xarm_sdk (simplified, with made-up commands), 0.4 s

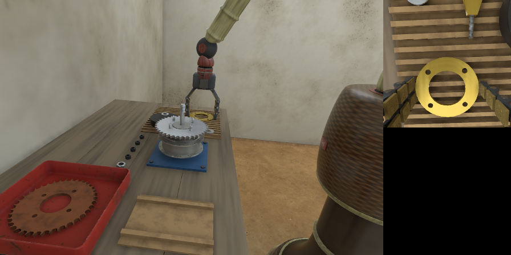R 656 -141 25, -1 1 -100, 98 19 0, 105. Camera 465 744 356, 23 -89 -40, -96 -28 6
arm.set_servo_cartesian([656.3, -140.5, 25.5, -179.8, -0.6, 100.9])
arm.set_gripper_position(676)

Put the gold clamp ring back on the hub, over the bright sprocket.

arm.set_servo_cartesian([656.4, -138.6, 47.9, -179.5, -0.6, 100.8])
arm.set_gripper_position(628)
